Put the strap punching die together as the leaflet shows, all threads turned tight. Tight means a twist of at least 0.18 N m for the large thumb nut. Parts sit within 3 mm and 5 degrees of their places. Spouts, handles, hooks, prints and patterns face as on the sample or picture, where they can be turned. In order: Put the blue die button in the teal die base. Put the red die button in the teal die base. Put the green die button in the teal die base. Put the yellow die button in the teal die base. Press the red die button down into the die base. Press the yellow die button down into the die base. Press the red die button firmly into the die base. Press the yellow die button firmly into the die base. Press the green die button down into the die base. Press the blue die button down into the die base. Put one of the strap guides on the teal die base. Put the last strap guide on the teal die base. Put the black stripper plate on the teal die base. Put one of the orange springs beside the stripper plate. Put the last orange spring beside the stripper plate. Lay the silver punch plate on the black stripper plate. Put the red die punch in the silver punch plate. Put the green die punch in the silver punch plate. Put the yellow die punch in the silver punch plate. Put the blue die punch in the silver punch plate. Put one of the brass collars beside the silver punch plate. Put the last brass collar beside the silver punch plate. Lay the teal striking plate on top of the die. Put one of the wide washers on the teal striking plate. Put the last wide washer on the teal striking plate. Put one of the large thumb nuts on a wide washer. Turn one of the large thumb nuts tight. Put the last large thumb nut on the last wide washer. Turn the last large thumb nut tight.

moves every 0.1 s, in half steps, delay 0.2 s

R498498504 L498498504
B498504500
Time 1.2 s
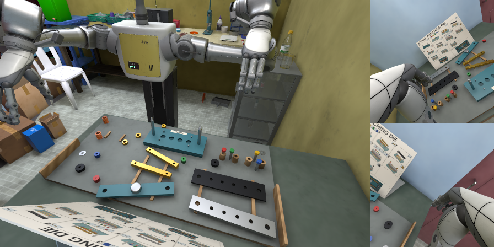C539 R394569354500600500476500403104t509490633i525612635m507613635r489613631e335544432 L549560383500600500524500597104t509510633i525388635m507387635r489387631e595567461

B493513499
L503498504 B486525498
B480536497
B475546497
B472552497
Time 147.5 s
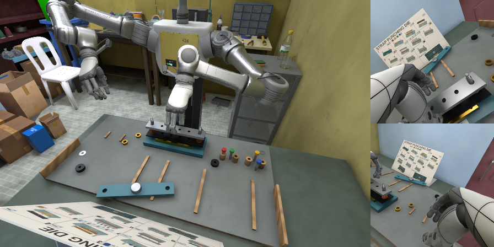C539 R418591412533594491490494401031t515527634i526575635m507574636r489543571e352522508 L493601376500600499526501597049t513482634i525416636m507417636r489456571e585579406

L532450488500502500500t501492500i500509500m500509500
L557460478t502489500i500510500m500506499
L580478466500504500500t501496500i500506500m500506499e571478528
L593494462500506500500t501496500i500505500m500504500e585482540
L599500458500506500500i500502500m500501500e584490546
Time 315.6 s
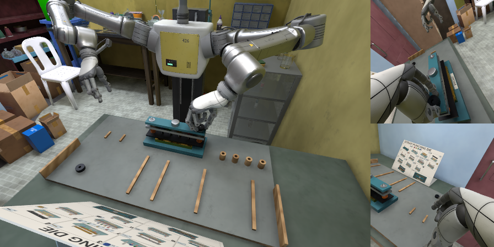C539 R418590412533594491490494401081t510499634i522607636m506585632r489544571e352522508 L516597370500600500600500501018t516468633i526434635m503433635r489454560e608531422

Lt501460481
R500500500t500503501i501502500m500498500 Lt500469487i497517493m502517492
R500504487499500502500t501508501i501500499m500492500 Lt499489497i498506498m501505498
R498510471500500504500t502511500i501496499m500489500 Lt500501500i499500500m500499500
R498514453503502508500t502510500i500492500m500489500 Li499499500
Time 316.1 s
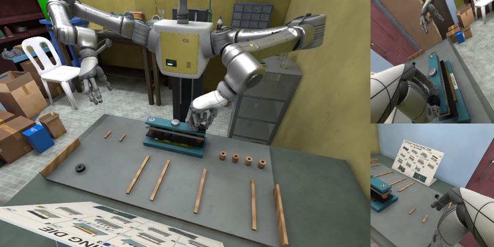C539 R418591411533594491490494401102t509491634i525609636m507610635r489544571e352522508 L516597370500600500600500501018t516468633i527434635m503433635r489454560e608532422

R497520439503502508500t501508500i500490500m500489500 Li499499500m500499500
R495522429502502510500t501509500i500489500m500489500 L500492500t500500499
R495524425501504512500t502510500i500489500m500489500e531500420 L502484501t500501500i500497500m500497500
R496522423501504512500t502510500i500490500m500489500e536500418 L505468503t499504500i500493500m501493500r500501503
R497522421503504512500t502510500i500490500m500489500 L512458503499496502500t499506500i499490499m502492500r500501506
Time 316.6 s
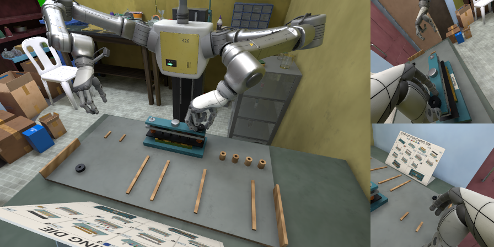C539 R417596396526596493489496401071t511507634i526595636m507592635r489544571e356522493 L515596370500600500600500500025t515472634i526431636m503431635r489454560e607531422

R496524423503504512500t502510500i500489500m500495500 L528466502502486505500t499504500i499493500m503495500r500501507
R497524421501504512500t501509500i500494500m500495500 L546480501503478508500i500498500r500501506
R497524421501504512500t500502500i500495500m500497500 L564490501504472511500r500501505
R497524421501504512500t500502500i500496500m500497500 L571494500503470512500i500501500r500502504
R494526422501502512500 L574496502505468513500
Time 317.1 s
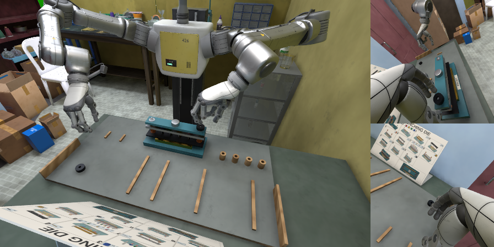C539 R416603374516599496486498401043t514522634i526581636m506580635r489544571e365525473 L523589370495600501599505512038t514476634i526422635m506423635r489455568e613529427

R494524422501502512500t500507499i500496499m500497499r500500498e552530431 L572498501505466513500
R493524424501504512500t500502500i500499500m500499500r500500501 L572496501505466513500m501500500
R496522428501504512500t500502500i500499500m500499500r500500501 L572496501503466512500
R495522436499504511500t500498500i500501500m500501500r500500501 L572496502503466512500
R494522446500502509500t500499500i500501500m500501500 L572496502505468513500
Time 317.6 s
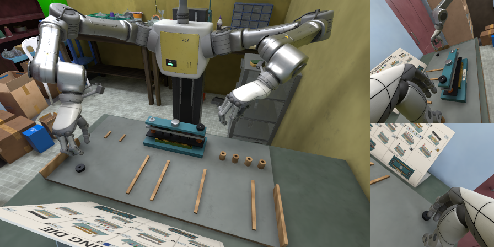C539 R414610353506600499484500401036t514525634i526577635m506577635r489544571e378532456 L542589369482598501589516542037t514476634i525423635m507423635r489457571e627530444

R495524464 L570496502505468513500
R497522483498502504500 L570496502503466512500
R496514494 L571496504503466512500
R500500500497500501500 L571496504503468512500
L565498504504470511500
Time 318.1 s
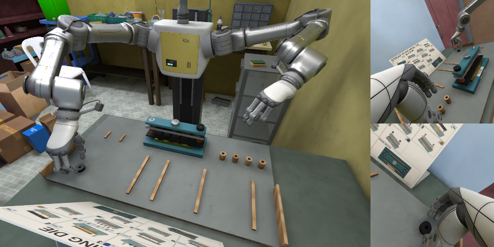C539 R413617343500600501482501402038t514524634i526578635m506578635r489544571e387541446 L561588369470595497570524568037t514476634i525423635m507423635r489457571e636531460

R498498504 L555500501505474509500
L535508501502482505500
L517516501501492503500
L505514503
R499498502 L501504503500498500500
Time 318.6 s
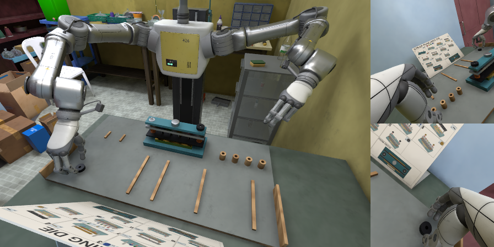C539 R414617343500600500482500402038t514524634i526578635m506578635r489544571e388541446 L575589369463593492550527582037t514476634i525423635m507423635r489457571e640531472

hold
hold
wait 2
L496498503
L495496502
hold
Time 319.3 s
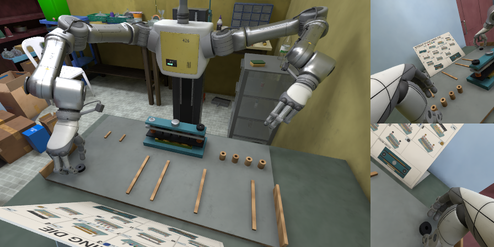C539 R414617342500600500482500402038t514524634i526578635m506578635r489544571e388541446 L576591369463593492549527583037t514476634i525423635m507423635r489457571e640531473

hold
hold
R498508504
R498516504
R498522504
R498520504
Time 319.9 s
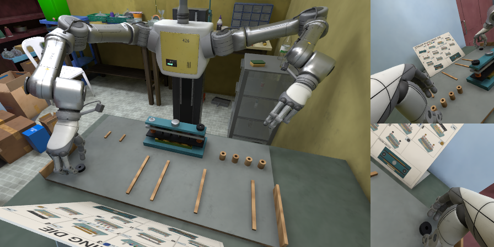C539 R414617343500600500482500402038t514524634i526578635m506578635r489544571e388541446 L575591369463593492549527583037t514476634i525423635m507423635r489457571e640531472

hold
hold
hold
hold
Rt500501500i500498500m500499500
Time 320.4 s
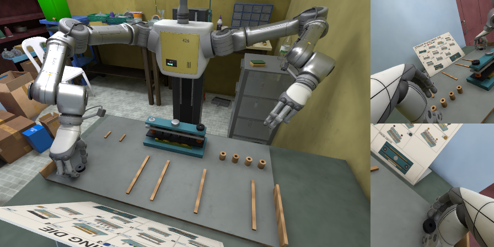C539 R413621343500600500482500402038t514524634i526578635m506578635r489544571e388543445 L575591369463593492549527583037t514476634i525423635m507423635r489457571e640531472

Rt501504500i500495500m500496500
Ri500495500
Rt501504500i500495500m500496500
Rt500503500i500495500m500496500
Rt500503500i500495500m500496500
Rt500503500i500495500m500496500
Rt500498500i500500499m500496500
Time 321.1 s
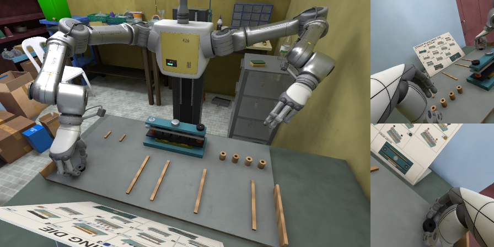C539 R413621343500600500482500402028t515528634i526571636m506573635r489544571e388543445 L575591369463593492549527583037t514476634i525423635m507423635r489457571e640531472

Rm500496500
Rm500499500
Rt501509499i499494500m500498499r500500499
Rt501516497i499491499m500495498r500500497
Rt501511498i499494499m500497498
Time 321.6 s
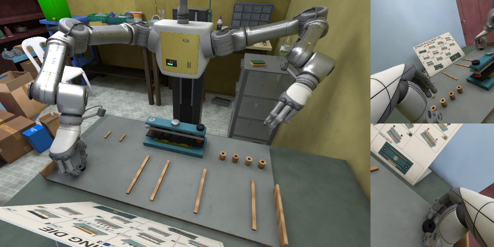C539 R413621343500600500482500402026t515527634i526570635m506568635r489544571e388543445 L575591369463593492549527583037t514476634i525423635m507423635r489457571e640531472

R499496502t501511497i499493498m500496498r500500497
R501492503t501513497i499492498m500495498r500500497
R506480507500498500500t501515496i499491497m500494498r500500497
R513468515500494500500t501516496i498490497m500493498r500500497
R533464529500488500500t501516496r500501497
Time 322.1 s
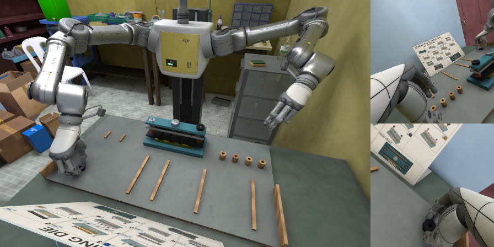C539 R414621343500600500482500402022t515530634i526568636m507568634r489544567e388543445 L575591369463593492549527583037t514476634i525423635m507423635r489457571e640531472

R554464541500482500500t501517495r500501497
R569462550500476500500t501518495i499490497r500501497
R577460553501472498500t501520494i499488497m500492497r500501497
R578458556501472498500t502522493i498487496e497470512
R578460556503472499500t502521494m499491496r500501499e502468510
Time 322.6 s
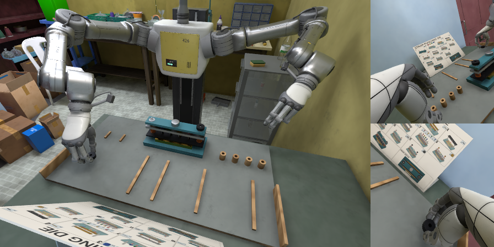C539 R422613349500600500493499400022t515530634i525568636m507567635r489545563e385535449 L575590369463593492549527583037t514476634i525423635m507423635r489457571e640531472

R579460557502472501500t502521494r500501499
R579460557501472498500t501521494
R579458557501472498500t502521494m500492497
R578458556501472498500t501521494
R578460556501472498500t501521494
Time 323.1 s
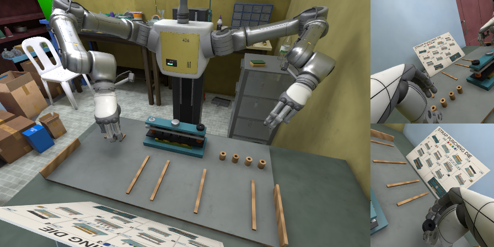C539 R445602365500600499521500402021t515530634i526567636m506567635r489546560e385526453 L575591369463593492549527583037t514476634i525423635m507423635r489457571e640531472

R576460555501472498500t501521494
R568466549503476499500t501521494
R553474538500480500500t501521494e516488494
R533494524500488500500t501521494
R517510515501494498500t501521494
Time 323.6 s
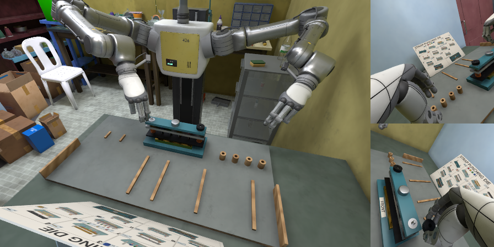C539 R465592379500600500544500410021t515530634i526567636m506567635r489546560e387521454 L575591369463593492549527583037t514476634i525423635m507423635r489457571e640531472

R506510507t501521494
Rt501521494
Rt501521494
R498498504t501521494
Rt501521494
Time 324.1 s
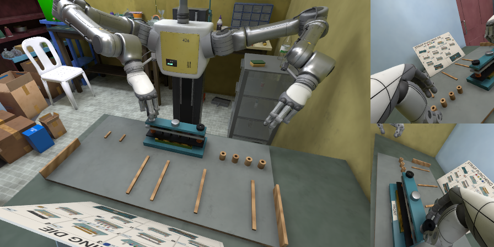C539 R470593382501600500550500413021t515530634i526567636m506567635r489546560e388520453 L575591369463593492549527583037t514476634i525423635m507423635r489457571e640530472

R497500501502500496500t501521494
R498500499504500495500t501521494
R498500499t501521493
R499502502501500498500t501521493
R499504502t501521493
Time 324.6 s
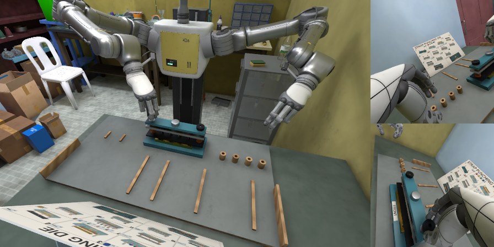C539 R470593382502600502550500413021t515530634i526567636m506567635r489546560e388522453 L575591369463593492549527583037t514476634i525423635m507423635r489457571e640531472

R498504504t501521494
R498504504t501521494
R498504504t500521494i498487495
R498504504t500521494m500493497
R498504504t500521493
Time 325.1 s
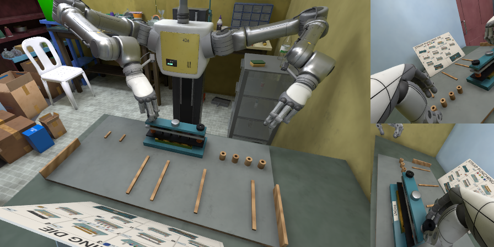C539 R470594382503600502550500413021t515530634i526567636m506567635r489546560e388523452 L575591369463593492549527583037t514476634i525423635m507423635r489457571e640530472

R499504502t500521494
R499502502500504500500t500521494
R498500504500528500500t500518495i498489496m500494498
R498502504500552500500t500519494i497488496
R500500504500568500500t500520494m500493498
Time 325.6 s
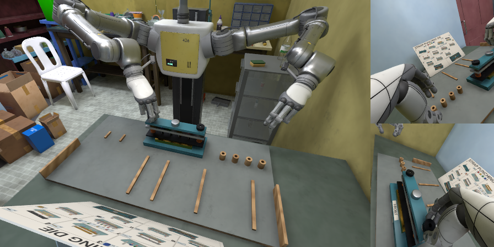C539 R470596382503600502549500413021t515530634i526567635m507567635r489546560e388523452 L575590369463593492549527583037t514476634i525423635m507423635r489457571e640530472

R500500504499576502500t500521494i497487496
R500500504499574502500t500521494e584452486 L499498502
R500500504499566502500t500521494
R501500503499540502500t500521494
Rt500521494
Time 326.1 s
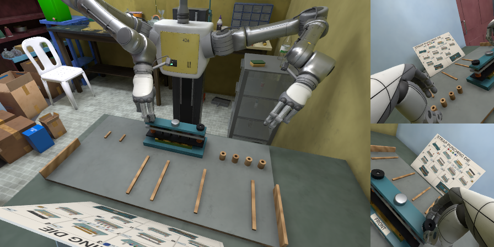C539 R470596382504600500492500400021t515530634i526568635m507567635r489546560e403508451 L575591369463593492549527583037t514476634i525423635m507423635r489457571e640531472

R498500504500502500500t500521494
Rt500521493
Rt500521493
Rt500516496i498490497m500495498
Rt500505499i500497499m500498499
Rt500499500i500501500m500501500
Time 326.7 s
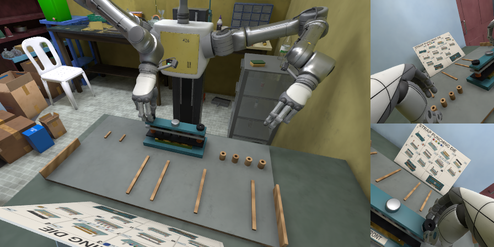C539 R470596382504600499474500403021t515530634i526568635m507567635r489546560e409506450 L575591369463593492549527583037t514476634i525423635m507423635r489457571e640531472

hold
Rt500499500i500501500m500501500
Rt500499500m500501500
R499500502t500497500i500503500m500503500
Rt499494500i499509500m500509500r500499503
Rt499495500i499508500r500499506
Rt500498500i500505500m500505500r500499507
R499498502t500501500r500499506
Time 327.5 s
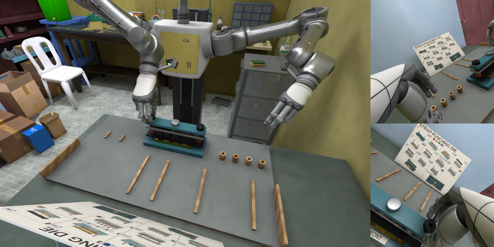C539 R470596382504600499474500403035t514524634i526575636m507575635r489546561e409506450 L575591369463593492549527583037t514476634i525423635m507423635r489457571e640531472

R499498497500500504500i500499500r500499505
R502498490503500508500r500499504
R510498487502496505500r500499503
R517498483499492502500
R517498482500488500500
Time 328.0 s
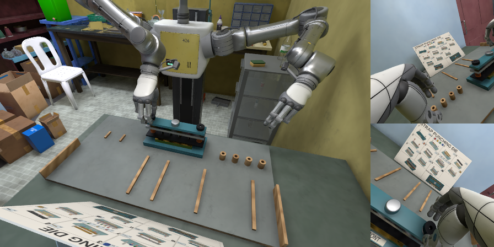C539 R471596380500600500474500403039t514523634i525577636m507577635r489544570e411506449 L575591369463593492549527583037t514476634i525423635m507423635r489457571e640531472

R514498480500488500500t501504500
R507498477498488499500t501506500
R498498475498488499500t501506499
R487500476498488499500t501507499
R479500479498490499500t501506499
